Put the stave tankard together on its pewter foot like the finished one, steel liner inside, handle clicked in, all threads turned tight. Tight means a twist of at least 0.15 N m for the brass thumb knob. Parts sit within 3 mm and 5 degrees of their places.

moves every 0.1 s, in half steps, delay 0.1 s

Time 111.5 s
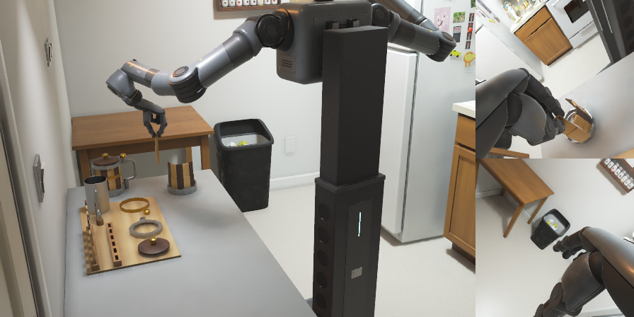C520 R631568800500600500451500587096t517487622i529606623m506607625r482607621e681570714 L422635688503600501404503473000t517462623i524445625m506446624r487458557e455577624

L511516563500552500500e464478576
L509544543500536500500e485504564
L505572524502520500500
L503586510502508500500
L502582502
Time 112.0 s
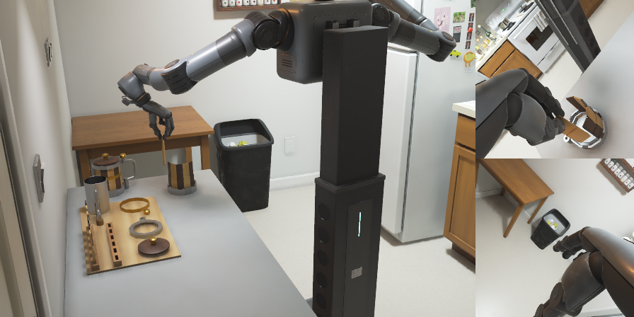C520 R631568800500600500451500587096t517487622i529606623m506607625r482607621e681570714 L424650700503600500400503508000t517462623i524445625m506446624r487458557e452580641

L500566498
L500544500500500502500
L502524500t503486495m500507496r500499500
hold
hold
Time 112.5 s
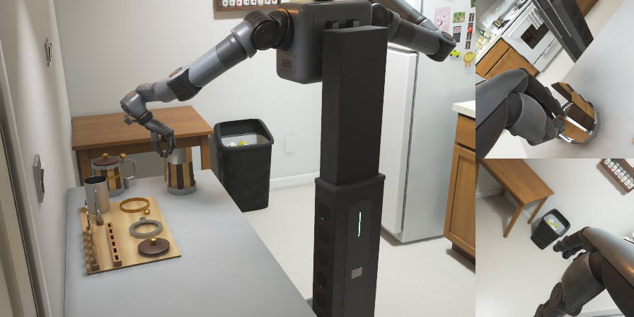C520 R631568800500600500451500587096t517487622i529606623m506607625r482607621e681570714 L424661700503600500400503508000t517462623i524445625m506446624r486457557e454584645

hold
hold
L504500502
L508502503498502498500
L510502503
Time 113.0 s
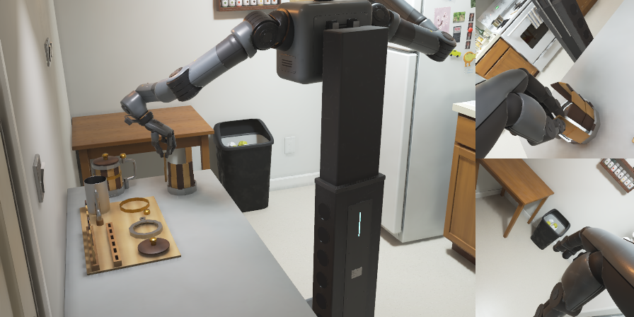C520 R631568800500600500451500587096t517487622i529606623m506607625r482607621e681570714 L425661700503600500400503508000t518462623i524445625m506446624r486457557e454584645

L510504503
L510506501
L508508499
L504510500
L500510500
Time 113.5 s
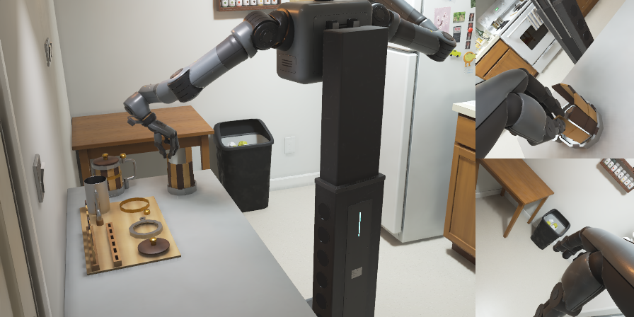C520 R631568800500600500451500587096t517487622i529606623m506607625r482607621e681570714 L427663700503600499400503509000t518462623i524445625m506446624r486457557e455585645

L498508500
hold
L500504500
L500506500
L500508498
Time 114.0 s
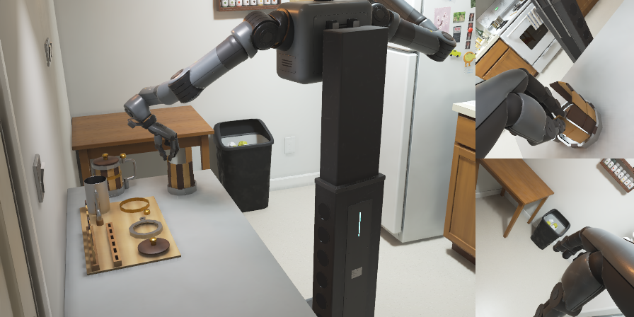C520 R631568800500600500451500587096t517487622i529606623m506607625r482607621e681570714 L427664700503600499400503509000t518462623i524445625m506446624r486457557e455585646

L500510498
L500512500
L500512502t501486495m500506497
L502510500
L502510498
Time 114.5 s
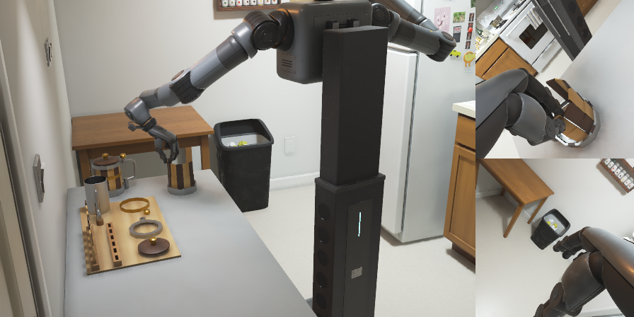C520 R631568800500600500451500587096t517487622i529606623m506607625r482607621e681570714 L427667700504600499400504509000t517462623i524445625m506446624r486457557e456586647

L500508498
hold
L500502500
hold
Lt501487495
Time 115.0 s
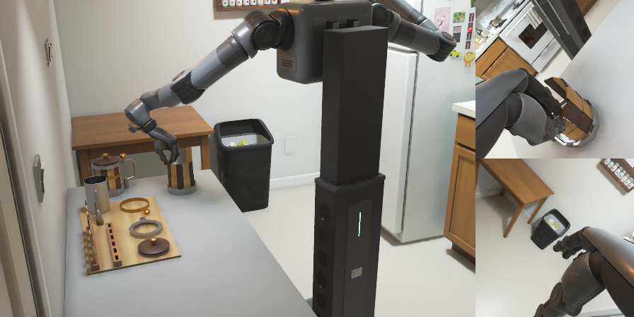C520 R631568800500600500451500587096t517487622i529606623m506607625r482607621e681570714 L427668700503600499400503509000t517462623i524445625m506446624r486457557e456587648

Lt501494498i500504499m500503499
Lt500501500i500499500m500499500
hold
Lt500501500i500498500m500498500
Lt500502500i500498500m500498500
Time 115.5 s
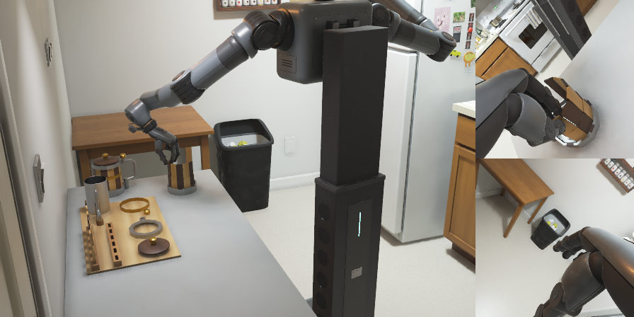C520 R631568800500600500451500587096t517487622i529606623m506607625r482607621e681570714 L427668700503600499400503509003t517464623i524444625m506445624r486457557e456587648

Lt500503500i500497500m500497500
Lt500508500i501492500m500491500r500502504
Lt500506500r500502506
Lr500502507
Lt500502500r500501506
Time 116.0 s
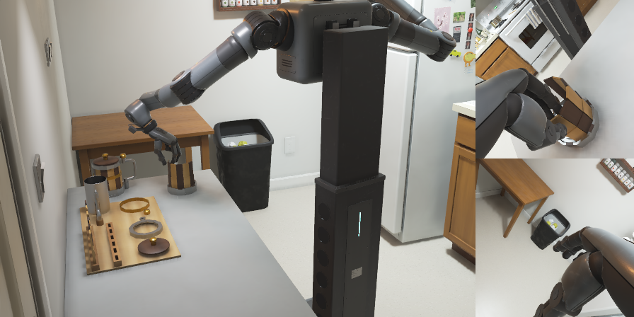C520 R631568800500600500451500587096t517487622i529606623m506607625r482607621e681570714 L427669700503600499400503509018t517470623i525436625m506436624r487459561e456587648

hold
hold
Lr500500501
Lr500500501
hold
